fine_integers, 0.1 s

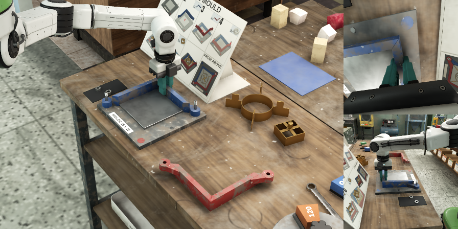R 880 80 43, -1 0 -100, 100 0 -1, 15. Base. Camera 30 -1167 1164, 44 63 -63, 81 -58 -1
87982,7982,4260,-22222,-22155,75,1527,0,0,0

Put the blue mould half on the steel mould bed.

87947,7909,4315,-22221,-22154,78,3627,1,1,1
